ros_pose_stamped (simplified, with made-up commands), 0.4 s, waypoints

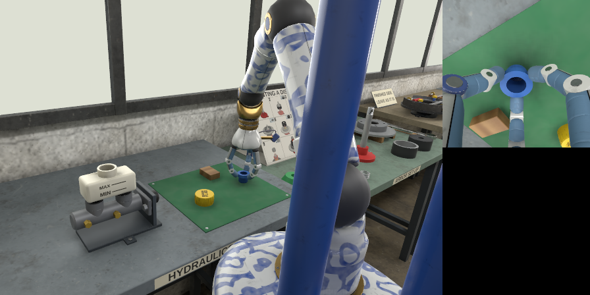R 525 -90 856, 0 0 -100, -72 69 -1, 34, tips 0 -24 147, 21 12 146, -23 14 147. Camera -314 388 1315, 84 -39 -37, -40 -91 5
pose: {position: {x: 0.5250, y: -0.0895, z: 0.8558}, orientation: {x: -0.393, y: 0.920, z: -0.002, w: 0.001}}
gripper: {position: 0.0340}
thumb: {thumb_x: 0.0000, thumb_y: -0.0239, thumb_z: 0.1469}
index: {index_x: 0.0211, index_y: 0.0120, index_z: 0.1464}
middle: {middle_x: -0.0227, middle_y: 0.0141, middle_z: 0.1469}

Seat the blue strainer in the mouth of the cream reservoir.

pose: {position: {x: 0.5086, y: -0.0346, z: 0.9048}, orientation: {x: -0.443, y: 0.891, z: -0.051, w: 0.085}}
gripper: {position: 0.0190}
thumb: {thumb_x: 0.0000, thumb_y: -0.0126, thumb_z: 0.1423}
index: {index_x: 0.0102, index_y: 0.0061, index_z: 0.1416}
middle: {middle_x: -0.0091, middle_y: 0.0050, middle_z: 0.1412}
